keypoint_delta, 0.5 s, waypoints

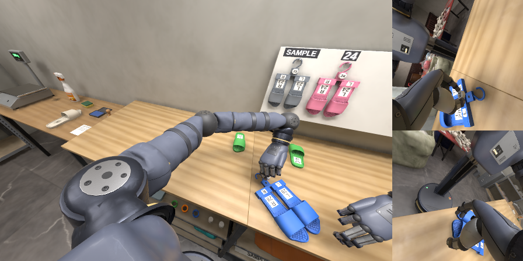R 438 459 101, -4 99 10, -92 0 -38, 61, tips 15 8 124, 23 85 125, 6 85 125, -10 40 66, -21 39 60. L 288 476 289, 21 94 -27, 79 0 61, 8, tips 16 -30 124, 15 -63 126, 7 -44 66, -10 -42 59, -21 -40 53. Base. Head 48 40. Camera 536, 0 64 77, 100 0 0

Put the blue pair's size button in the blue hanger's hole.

R500500500504501502496501498t500500500i500500500m500500500r500500500l500500500 L508528498489498485500497497t500496499i500505499m500500500r500500500l500499499 B500500500 E499500
